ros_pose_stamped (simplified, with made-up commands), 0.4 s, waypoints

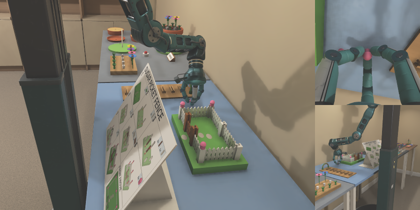R 424 102 33, 0 0 -100, 18 98 0, 13, tips 0 -16 152, 13 8 152, -13 7 152. Base. Camera 76 -784 559, 18 84 -51, 98 -18 5
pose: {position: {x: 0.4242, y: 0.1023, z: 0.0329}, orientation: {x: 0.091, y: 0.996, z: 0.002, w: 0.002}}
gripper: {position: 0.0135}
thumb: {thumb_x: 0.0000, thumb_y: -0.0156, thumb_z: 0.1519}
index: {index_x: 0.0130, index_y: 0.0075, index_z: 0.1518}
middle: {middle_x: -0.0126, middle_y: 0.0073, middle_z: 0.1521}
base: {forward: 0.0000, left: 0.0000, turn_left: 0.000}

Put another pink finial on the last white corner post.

pose: {position: {x: 0.4979, y: 0.0227, z: 0.1289}, orientation: {x: 0.142, y: 0.989, z: 0.017, w: 0.033}}
gripper: {position: 0.0008}
thumb: {thumb_x: 0.0000, thumb_y: -0.0133, thumb_z: 0.1507}
index: {index_x: 0.0091, index_y: 0.0051, index_z: 0.1495}
middle: {middle_x: -0.0077, middle_y: 0.0049, middle_z: 0.1498}
